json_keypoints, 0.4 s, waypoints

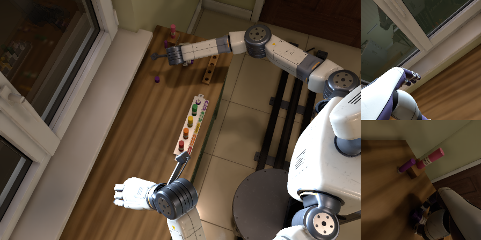R 642 -392 776, -25 -6 -97, 23 -97 0, 8, tips 15 31 125, 15 65 125, 6 44 75, -10 40 66, -21 39 60. L 539 307 1171, 0 0 -100, -100 0 0, 96, tips 15 12 123, 21 -106 124, 4 -106 125, -13 -107 122, -28 -104 102. Base. Camera 380 467 2144, 13 -38 -92, -94 -33 1
{"right": {"points": [671.9, -384.3, 891.7, 639.0, -378.1, 775.6, 645.3, -405.4, 775.7], "thumb": [14.8, 31.3, 124.8], "index": [15.2, 65.1, 125.4], "middle": [6.0, 43.5, 74.6], "ring": [-10.0, 39.9, 65.9], "little": [-21.5, 39.1, 59.9]}, "left": {"points": [538.8, 306.8, 1291.4, 480.7, 306.8, 1171.4, 596.7, 306.9, 1171.4], "thumb": [15.1, 12.0, 123.1], "index": [21.1, -105.7, 124.2], "middle": [4.0, -106.2, 125.3], "ring": [-12.5, -106.9, 121.5], "little": [-28.1, -104.4, 102.2]}, "base": [0.0, 0.0, 0.000]}

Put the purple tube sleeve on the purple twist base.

{"right": {"points": [663.1, -382.2, 912.0, 635.0, -374.9, 795.1, 640.4, -394.1, 794.3], "thumb": [16.8, 47.1, 119.1], "index": [17.3, 49.9, 120.8], "middle": [6.0, 43.5, 71.6], "ring": [-10.0, 39.9, 62.9], "little": [-20.5, 39.1, 56.9]}, "left": {"points": [538.9, 306.6, 1291.2, 480.8, 306.5, 1171.2, 596.8, 306.6, 1171.2]}, "base": [0.0, 0.1, 0.000]}
